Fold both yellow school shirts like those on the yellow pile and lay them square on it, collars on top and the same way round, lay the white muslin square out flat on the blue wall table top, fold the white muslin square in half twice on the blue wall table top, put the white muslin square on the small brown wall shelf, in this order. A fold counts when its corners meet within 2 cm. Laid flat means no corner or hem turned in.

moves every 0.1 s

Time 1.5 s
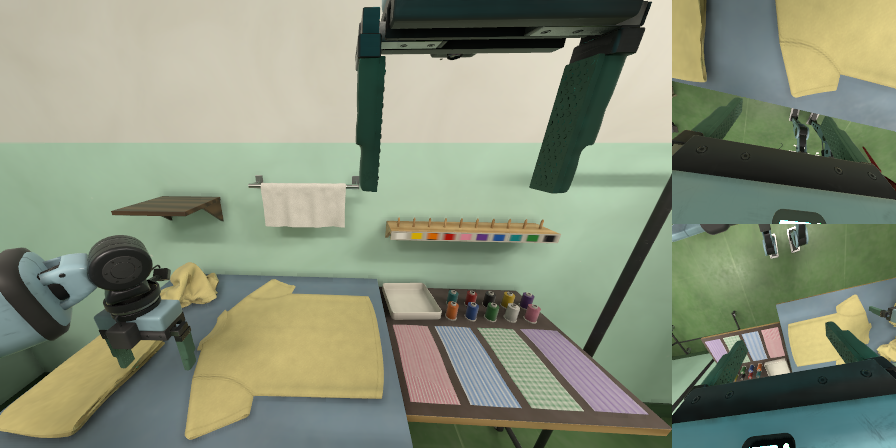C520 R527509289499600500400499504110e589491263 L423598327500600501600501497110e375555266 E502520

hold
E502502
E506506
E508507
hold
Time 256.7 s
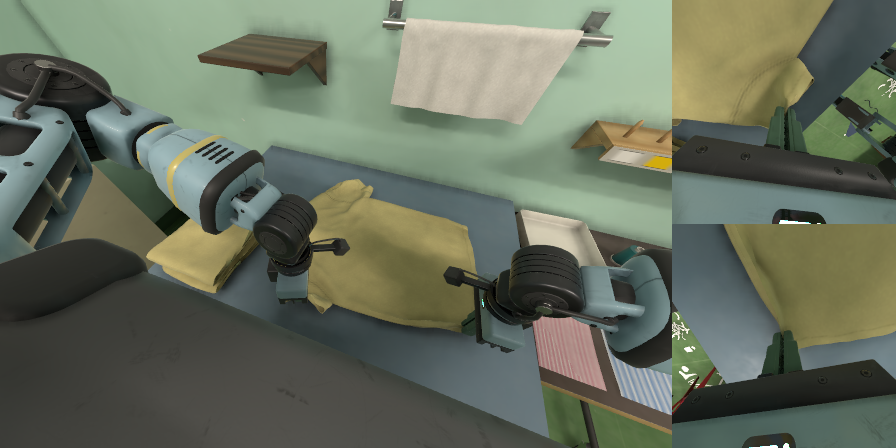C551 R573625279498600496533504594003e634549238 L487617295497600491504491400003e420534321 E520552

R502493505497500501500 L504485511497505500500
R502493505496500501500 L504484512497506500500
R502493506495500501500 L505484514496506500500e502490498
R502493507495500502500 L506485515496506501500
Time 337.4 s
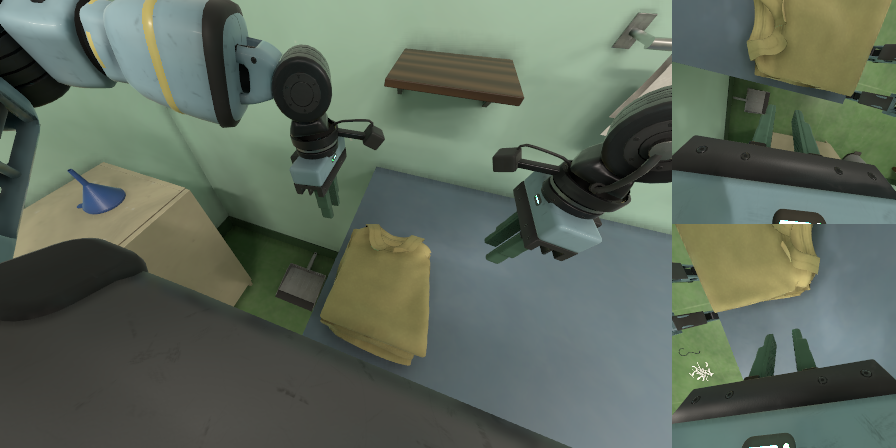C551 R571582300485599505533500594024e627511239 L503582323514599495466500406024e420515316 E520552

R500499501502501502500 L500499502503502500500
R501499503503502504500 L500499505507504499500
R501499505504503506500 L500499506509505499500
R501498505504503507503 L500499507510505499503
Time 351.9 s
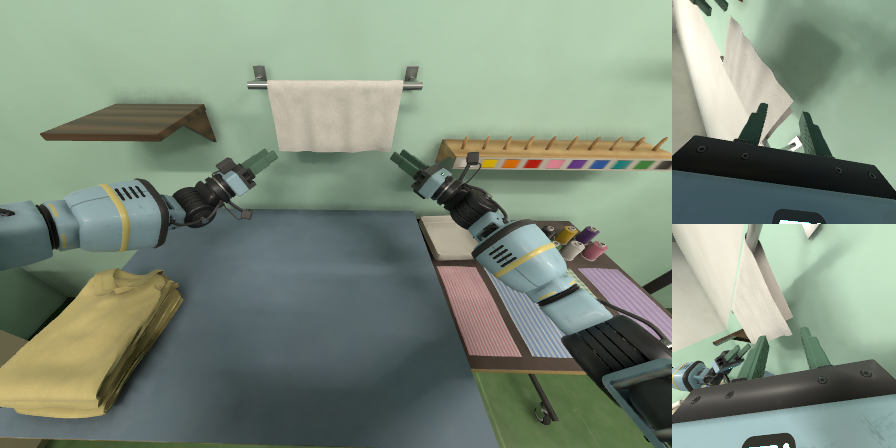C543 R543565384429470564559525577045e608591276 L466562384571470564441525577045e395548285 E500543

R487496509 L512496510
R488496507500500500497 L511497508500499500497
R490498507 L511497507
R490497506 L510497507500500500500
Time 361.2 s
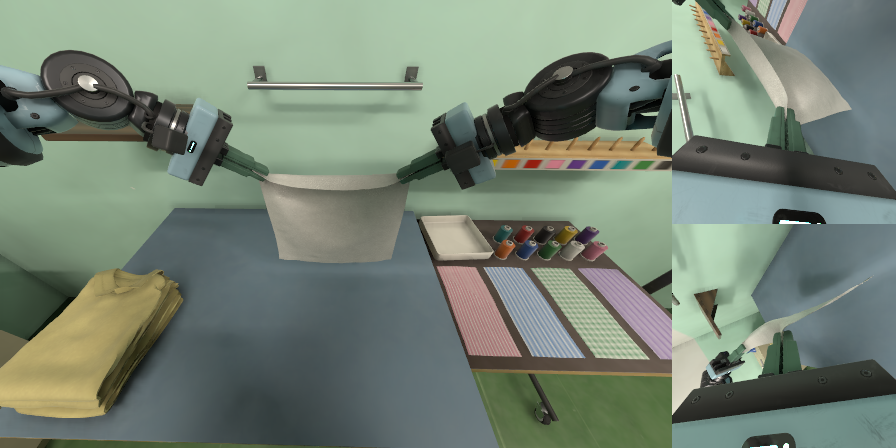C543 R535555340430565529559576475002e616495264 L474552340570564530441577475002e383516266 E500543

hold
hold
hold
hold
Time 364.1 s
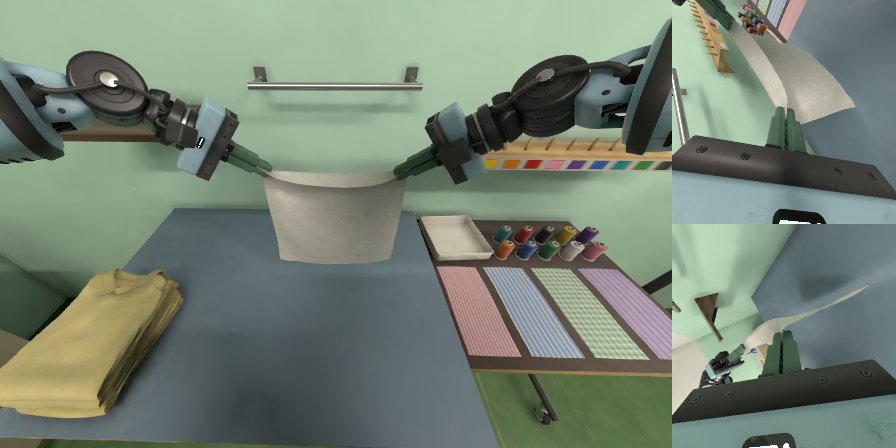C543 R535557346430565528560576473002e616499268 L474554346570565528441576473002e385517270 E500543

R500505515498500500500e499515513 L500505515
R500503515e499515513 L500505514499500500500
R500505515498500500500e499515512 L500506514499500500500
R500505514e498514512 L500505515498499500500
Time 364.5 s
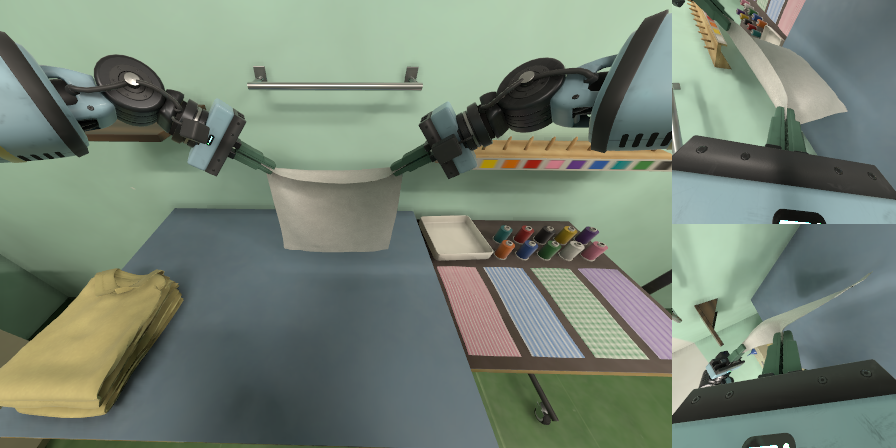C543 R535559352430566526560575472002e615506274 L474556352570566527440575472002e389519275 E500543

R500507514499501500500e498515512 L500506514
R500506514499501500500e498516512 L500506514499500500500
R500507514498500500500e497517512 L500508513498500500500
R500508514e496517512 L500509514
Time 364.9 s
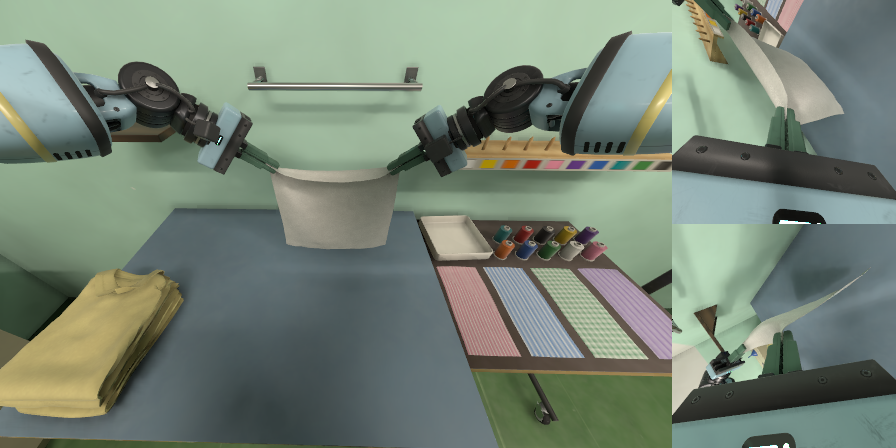C543 R535562359430567525560574470002e614513280 L474559358570566525441574469002e393521279 E500543

R500509513498500501500e494512510 L500508513499500500500
R500509511e493508509 L500508511498500500500
R500508508499500500500e494506507 L500508508
R500507505499500499500e496505505 L500509504499500500500
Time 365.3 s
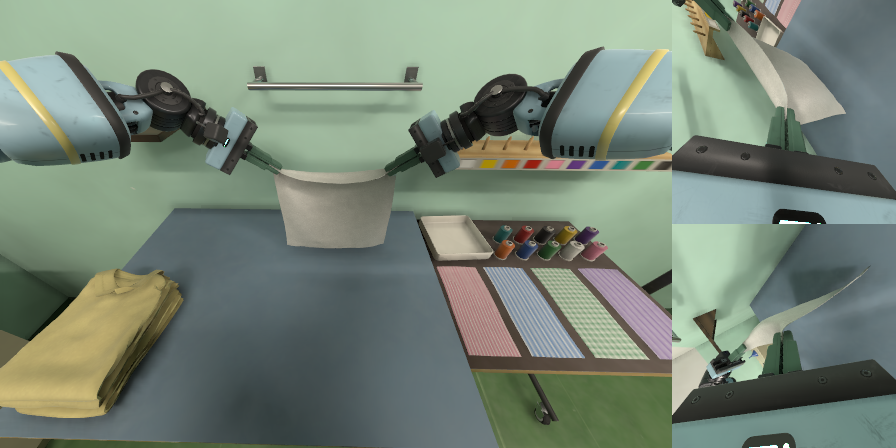C543 R535566363429567524559574468002e611517283 L474563363570567524441574468002e396524283 E500543

R500508500 L499508500499500500500
R500506497 L500506498
R500507494 L500508494
R500507492 L500507492
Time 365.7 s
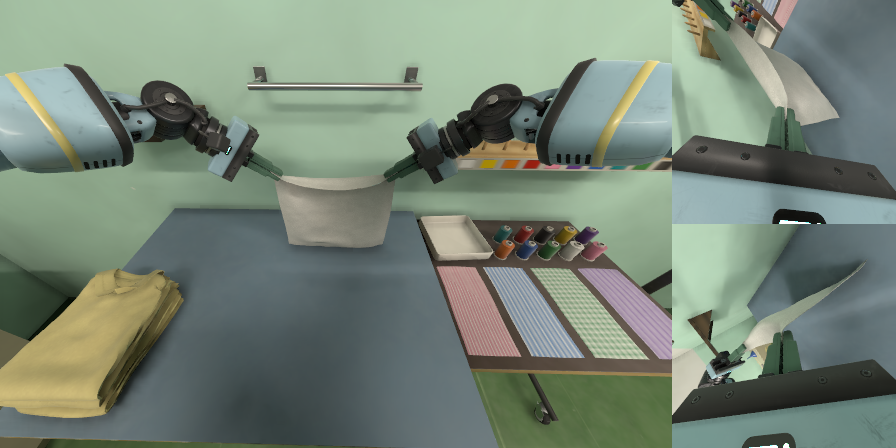C543 R535569361430567523560574468002e612518284 L474566361570567523441574468002e396525283 E500543

R500507491499500500500 L499507491
R500508489 L500508489
R501509487 L500510487
R501510485 L500510485499500501500
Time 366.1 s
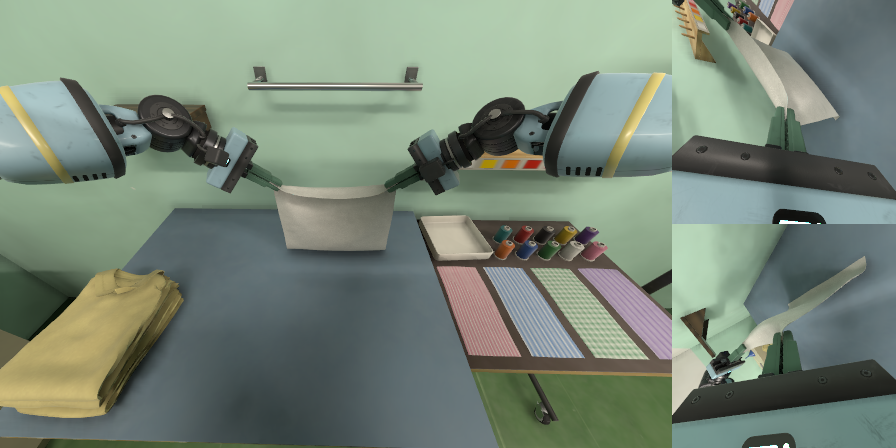C543 R535573356430567523560573467002e615519282 L474570356570567523440574468002e392526280 E500543

R500511483 L500511482
R500512481499500499500 L499513480
R500514479 L500514479499500501500
R500514479499500499500 L500514479
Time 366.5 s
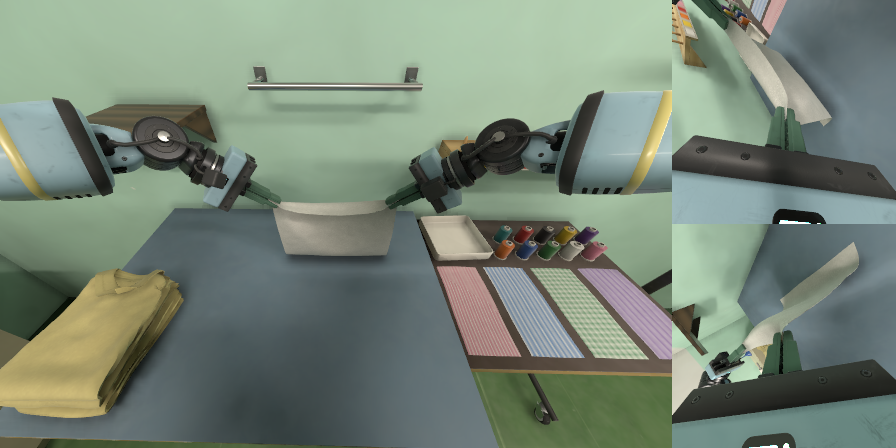C543 R535579348430568522560573467002e619518279 L474576348569568523439572467002e388526277 E500543

R500515480500500499500e509502493 L500514479500500501500
R500515480501500498500e509502493 L499516480
R501517480e509505494 L500517480500501502500
R500517480500500498500e509505494 L500517480
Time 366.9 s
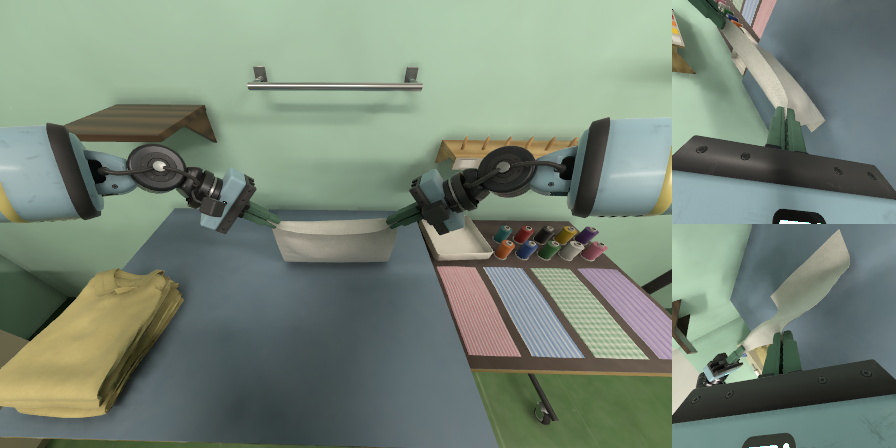C543 R535585339432570523562571468002e623519276 L474583339568570523438571468002e384526273 E500543

R500519479e508506495 L500518480501500502500
R500518480501499499500e506505496 L500518480
R501519480501500498500e506505496 L500519479500500501500
R500519480e505504497 L500519480500500502500e495501495
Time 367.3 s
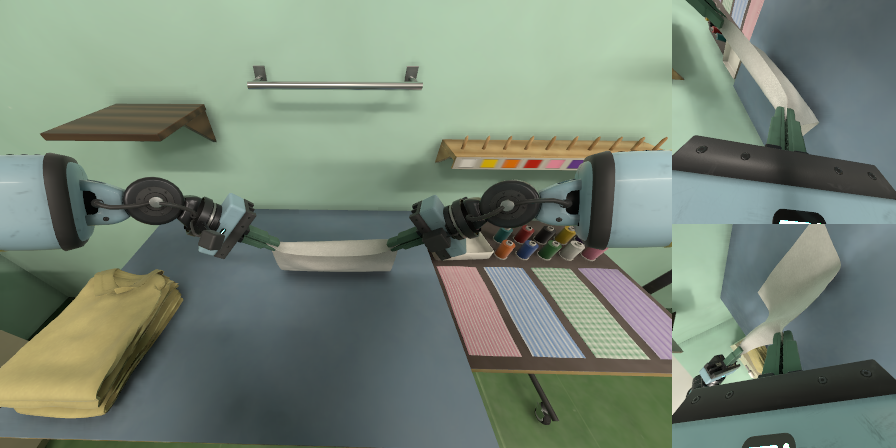C543 R535593330434571524564570468002e626521273 L474591330567571523437570468002e382526270 E500543

R500519480500500499500e503503498 L500519480501500502500e494505496
R500519481501499498500e502501499 L499519480501500502500e495507496
R500519481501500498500e499498500 L499519480e495507497
R500519481e497496501 L500519480500500502500e494508498
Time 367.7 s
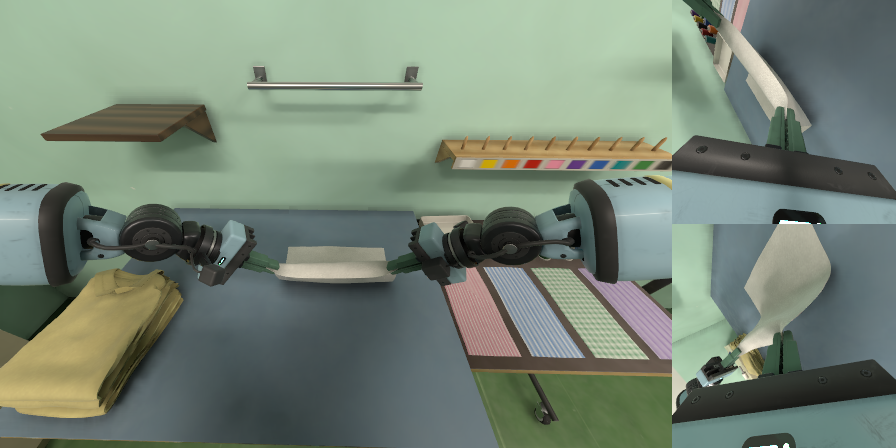C543 R535602321435572525565569469002e627522273 L474600321565572524435569469002e380528269 E500543

R501517482500500498500e494492503 L500518482e497508497
R501516483500500498500e495496503 L500517484501500501500e495509499
R500516482e502508501 L500517483501500501500e494512498
R499518480500500499500e504509501 L500518481501500502500e493517496
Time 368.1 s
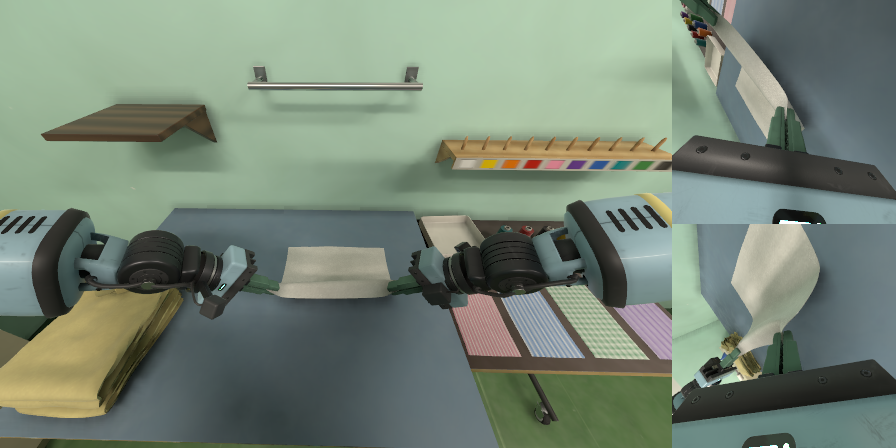C543 R535609313436573525566568470002e626522274 L474607313564573525434568470002e378533268 E500543

R500519481501500498500e520540493 L500519480e492521494
R499518481e525551488 L499518481500500502500e492525493
R502517482501500499500e517543488 L500517482501500502500
R500516483501500499500e512533490 L500517482
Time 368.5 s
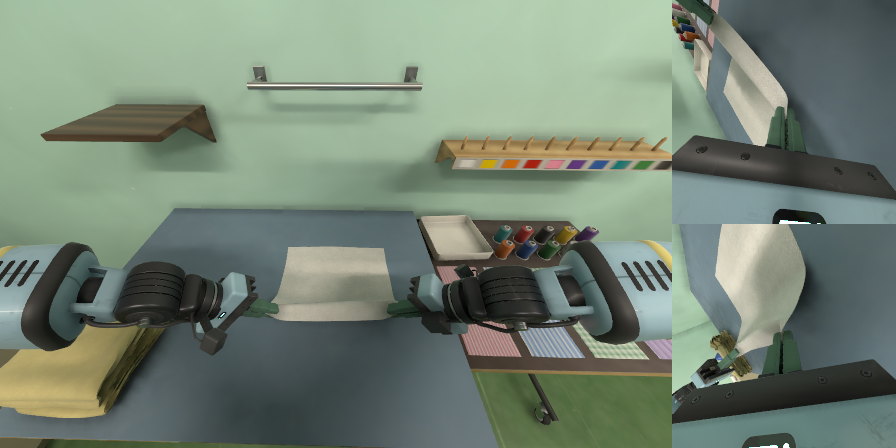C543 R535617305438574525568567471002e633539270 L474615305562574526432567471002e374543265 E500543

R500515483e508528491 L499515482501500501500
R500514483500500499500e506523492 L500515482500500502500
R500513483500500498500 L500514483
R500513484 L500513484499500501500
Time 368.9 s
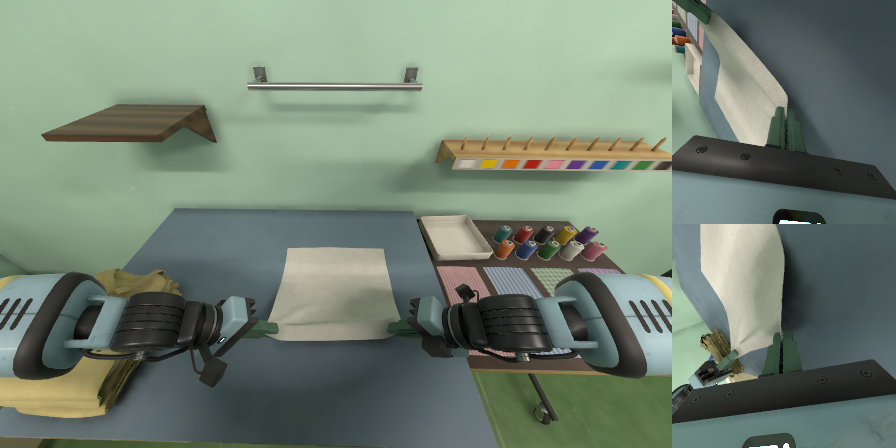C543 R535623298440575526570566471002e636549267 L474622298561575526431566471002e373549263 E500543

R500512485499500499500 L499512485499500501500
R500510486499500499500 L500511486499500501500
R500509488 L500509488
R500508489e503513494 L500508489500500501500
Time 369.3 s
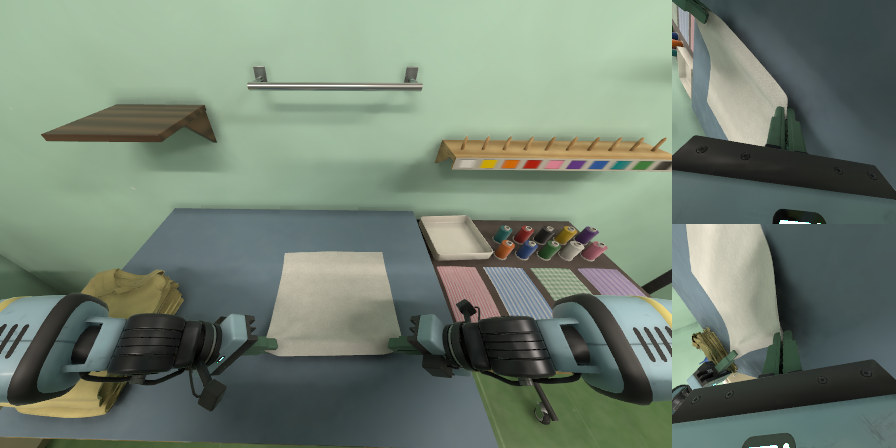C543 R535628292440576525570565470002e637554265 L474626292560576525430565470002e372554261 E500543

R500506490e503512493 L500506490
R500505492 L500505492
R500503495 L500503494
R500503497 L500502497
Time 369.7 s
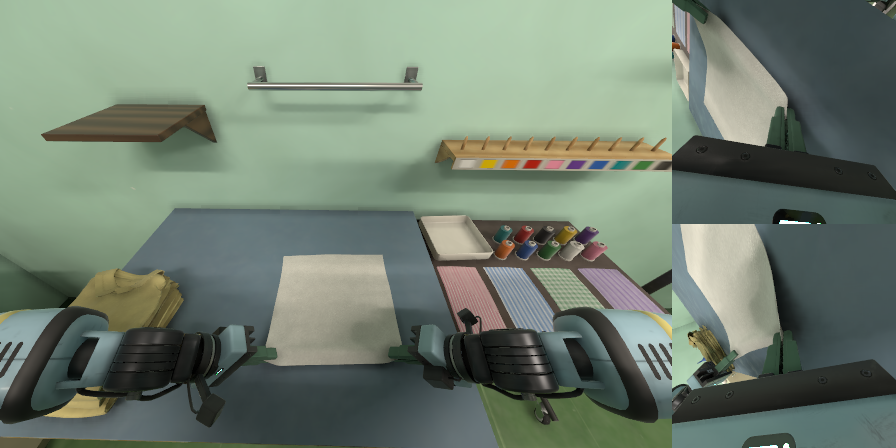C543 R535630289440576525570565470002e638558263 L474628289559576525430565470002e372556260 E500543

hold
R500500500
hold
R500501500500500500510 L500501500500500500510
R500502500500500500506 L500502500500500500506
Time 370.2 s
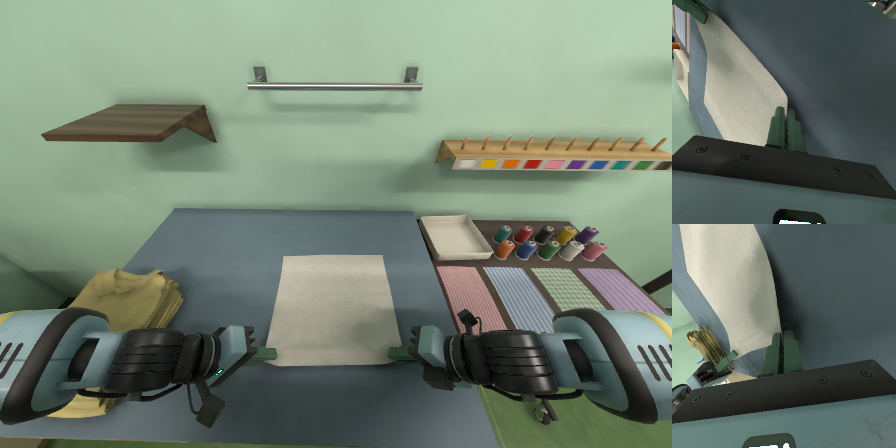C543 R535630289440576525570565470010e638559263 L474628289559576525430565470009e372556260 E500543

R500502500500500499506 L500503499500500500508
R500502499
R500502499500500500506 L499502500500500500505
hold
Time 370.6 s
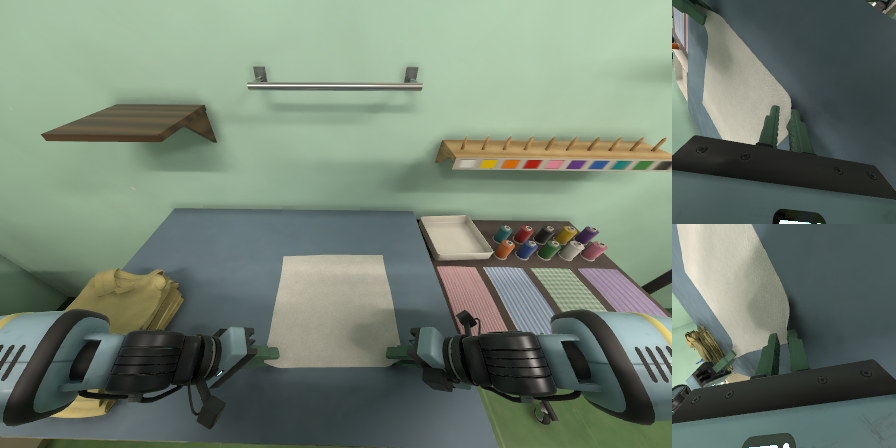C543 R535631288441577525571564471014e638559263 L474629288559576525430565470014e372557259 E500543

R502501499 L499501498
R504500498 L497500498
R506500497 L494499498
R509499497 L490499497e493499487
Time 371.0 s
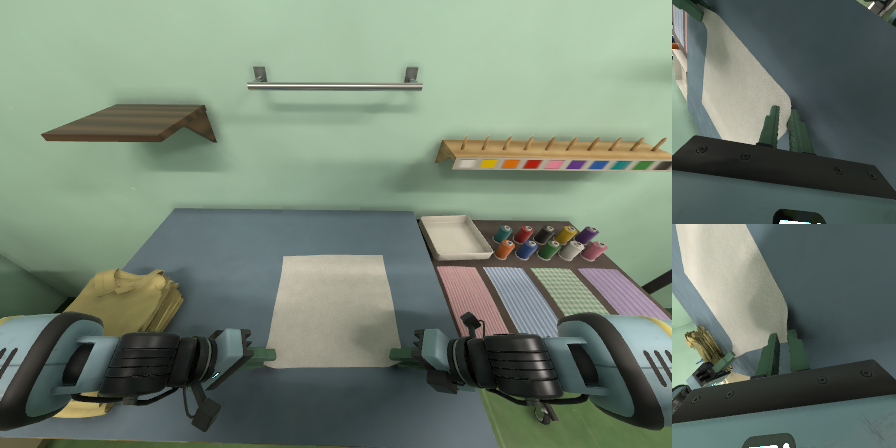C543 R537631287441577525571564470014e639559261 L472629288559576525430565470014e371557258 E500543

R511498498500500500503 L488499497e492498485
R512498499 L488498498e493495487
R513497500499500498503 L488496500499500502504e493492490
R513493500498500495500 L487493501498500505500e496488495
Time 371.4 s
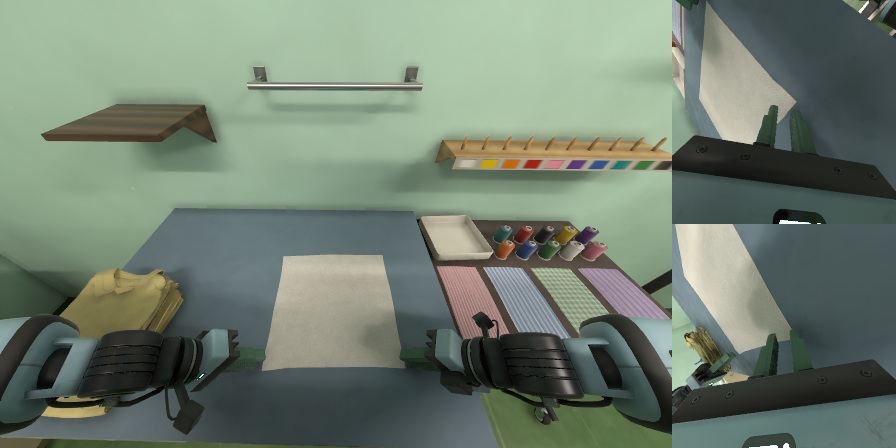C543 R543629287442578525572563470018e642556257 L466628287558578525428563469018e367555252 E500543

R513488501497500493500 L488488501497500507500e499486499
R511484502496500492500 L489484502496500508500
R508482503496498491504 L492482503496502509504
R504482503497496490500 L496482504496505510500
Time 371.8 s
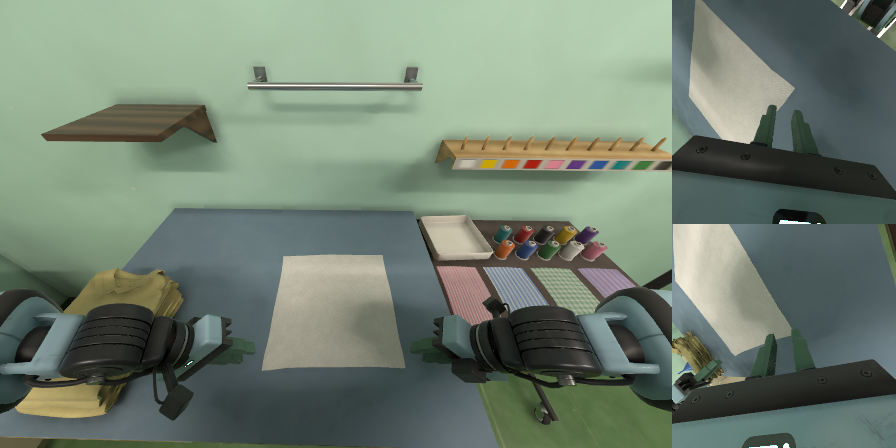C543 R547622288452586519579552468022e643549257 L462621288548586520421552468022e367548252 E500543

R502482505497494490500 L498482505496506510500
R501481507496493489500 L499480507497507510500
R501479508496493489504 L500479508497507510504
R500478509496494489500 L500478509496507510500e515477521
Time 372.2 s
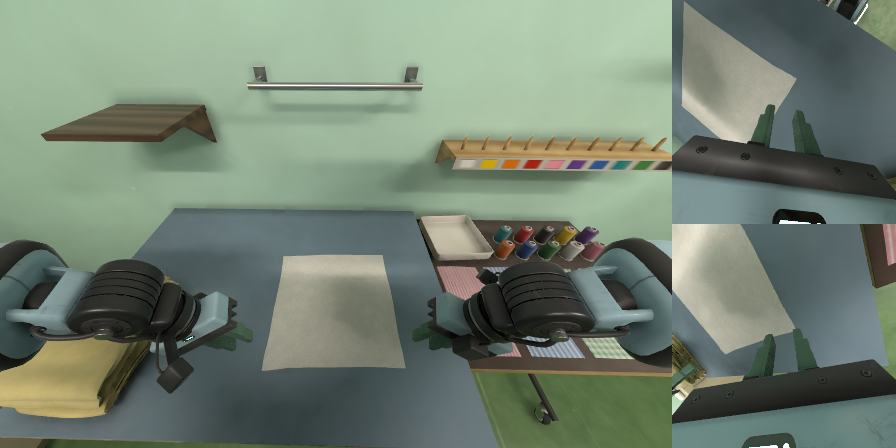C543 R547613291465593510589537474026e638540264 L462612291536593511411537474026e371541260 E500543

R500482507497495492500 L500482508497505508500
L500491504
R499498501
L501500500500500500500
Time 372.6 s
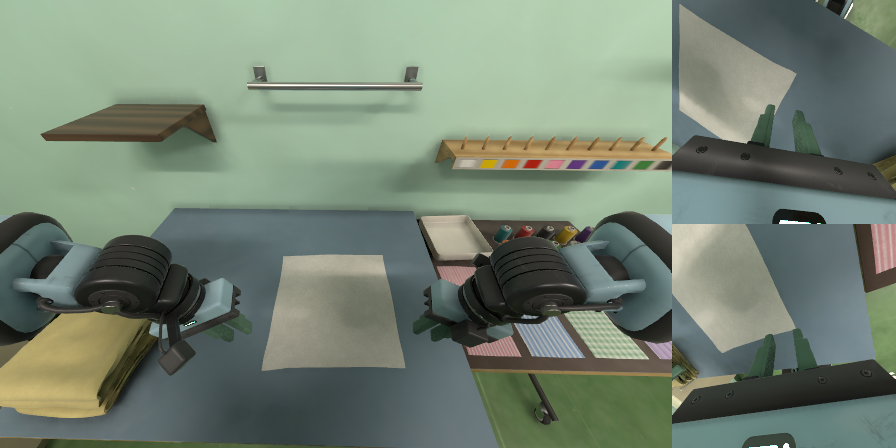C543 R547610292469595507592532477026e635536268 L462608292531595508408532476026e374536264 E500543

R500500500
hold
hold
hold
B503495500
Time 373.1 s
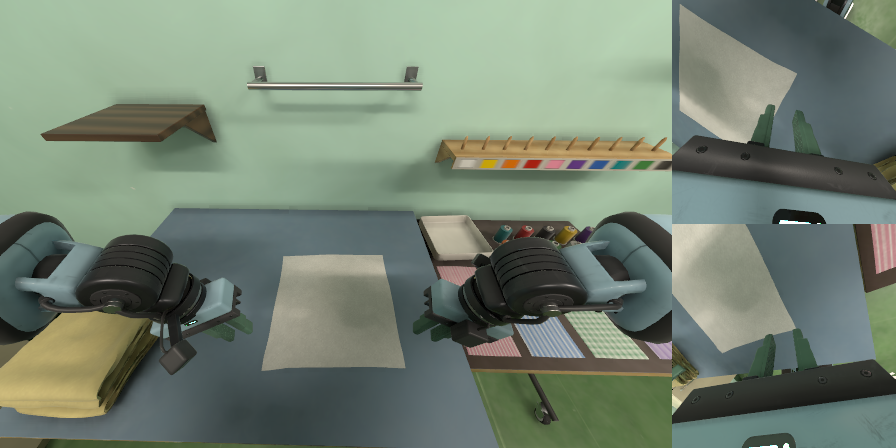C543 R547610292469595508592532477026e635536268 L462608292531595508408532476026e375536264 E500543

B507487500
R502501502500500500500 B511479500
B513474500
B513474499
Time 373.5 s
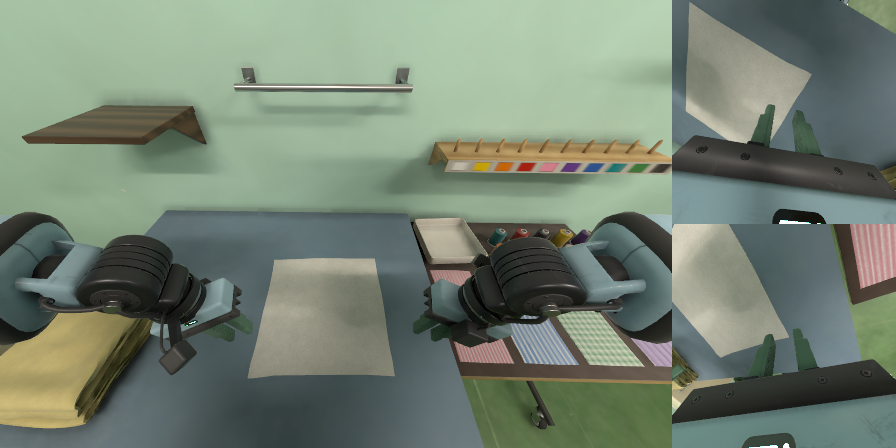C543 R547610292470595508592531477026e635535268 L462608292531595508408532476026e375536264 E500543

B510480499
L498500499 B506489500
L497500499500500500500
hold
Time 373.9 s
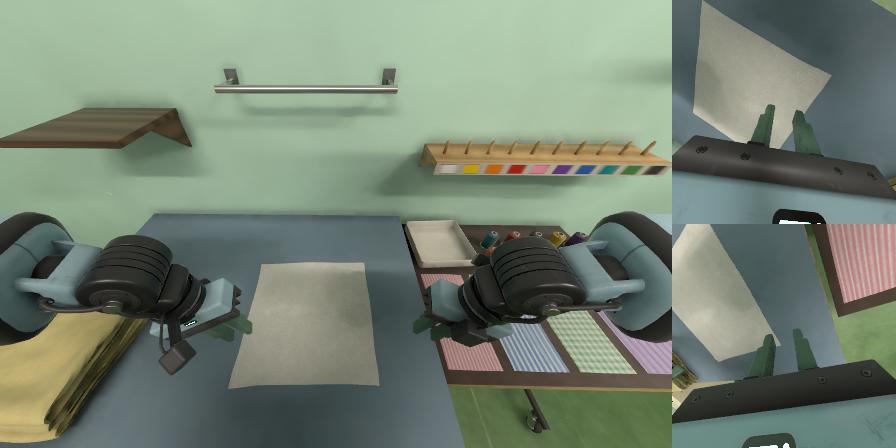C543 R547610292469595508592532477026e634536268 L462608292530595508408531476026e374536264 E500543

hold
hold
hold
R500500500
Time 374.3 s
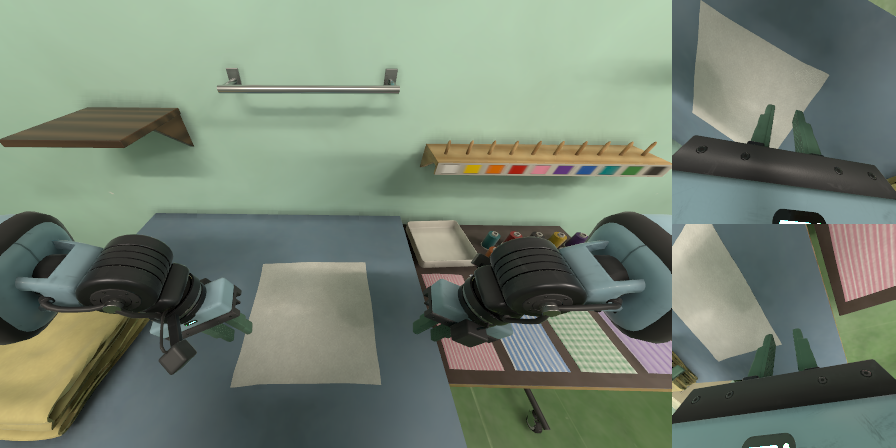C543 R547610292469595508592531477026e635536268 L462608292531595508408531476026e374536264 E500543

hold
hold
hold
R496500498499497498500 L511498510500502502500
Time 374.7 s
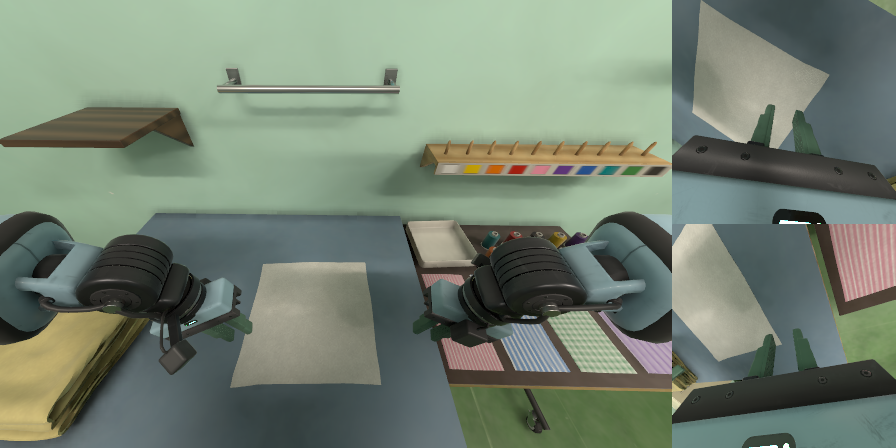C543 R547610292470595507592531477026e635536268 L462608293530595508408531477026e375536264 E500543

R492501495499495496500 L521497519500504504500
R490502495499494496500 L525497523500505505500
R491502494498494496500 L525498523501505504500
R491501494498494496500 L525498522501505504500
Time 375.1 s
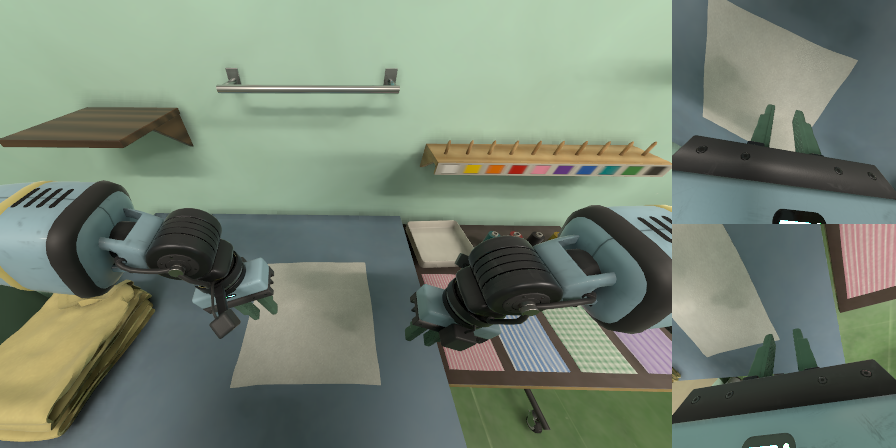C543 R543610290476597503596525485026e629534274 L473607303524597506405525484026e387532277 E500543

R490501494498494496500 L524498522501505504500e534492525
R491502494499494496500 L524499522501505504500
R491503494499494496500 L524499522501505504500
R491503495498494496500 L524499522500505504500
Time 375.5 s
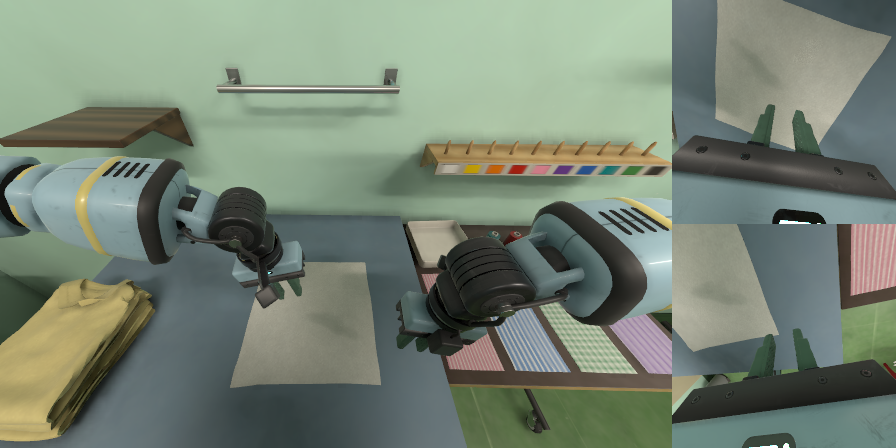C543 R539611287482598499598518493026e622532281 L484606312518598505402519491026e401530288 E500543

R491502495498494496500 L524500522500505505500
R492503495499494496500 L524500522501505505500
R492503495499495496500 L523500521501505504500
R492504495499497496500 L523501521501503503500
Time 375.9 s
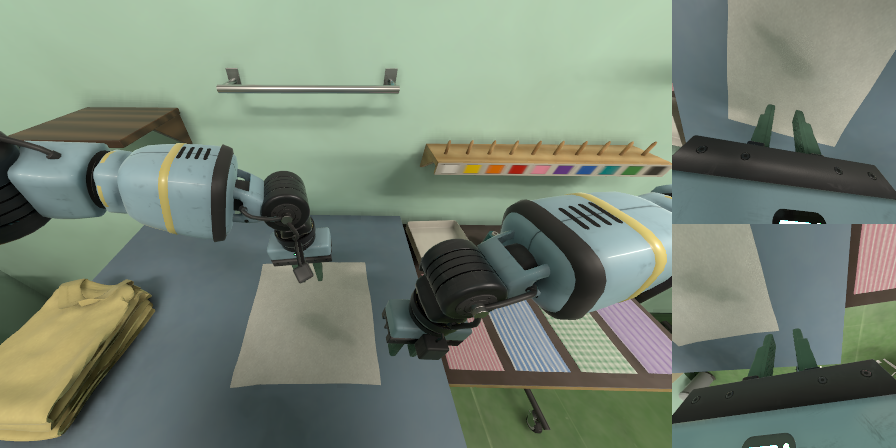C543 R535613285488599495599512501026e615532286 L494606322512599504401512499026e416531295 E500543

R492504496499499497500e485497509 L524503521501501503500
R492505496500500498500e486498508 L524506521
R492506496500500498500e483501509 L524507521500500502500
R492509495500500497500e484503510 L523512520500500503500e534512507
